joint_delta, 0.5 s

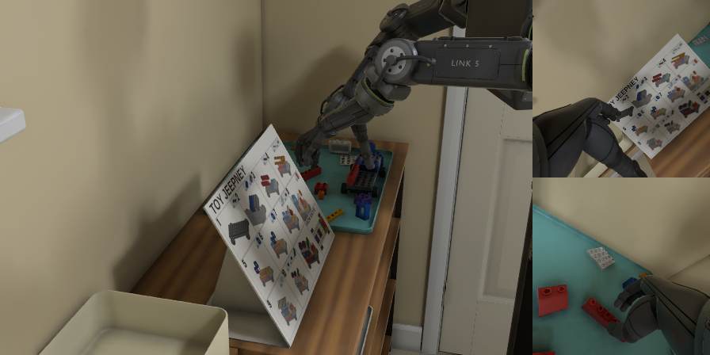R joints 33 67 -77 103 16 -67 113, 419 -405 826, 0 0 -100, 64 -77 0, 23, tips 13 21 104, 20 57 105, 5 57 105, -8 34 55, -18 33 50. L joints 119 73 -121 122 78 -49 28, 483 258 1119, 0 0 -100, -91 42 0, 81, tips 13 10 103, 18 -89 104, 3 -90 105, -11 -90 102, -24 -88 86. Torso joints 830. Base. Camera 722 1302 1570, -10 -91 -41, -99 12 -1

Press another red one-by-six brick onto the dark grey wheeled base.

R482476497461475524517501t500500500r500500500l500501499 B500500500
